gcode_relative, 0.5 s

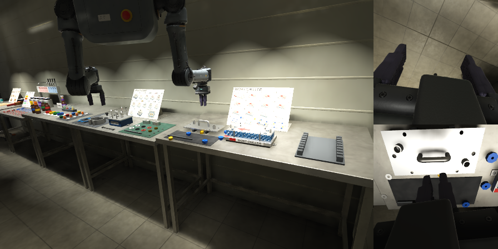R 408 -365 191, 0 -1 -100, -38 -92 1, 14. L 342 361 259, 0 0 -100, -29 -96 0, 94. Base. Camera -1034 -328 505, 95 6 -30, 4 -100 -8

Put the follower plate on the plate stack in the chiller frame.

T1 G91 G1 X-1.3 Y5.0 Z-3.5 A0.2 B0.1 C-8.2 S14.3
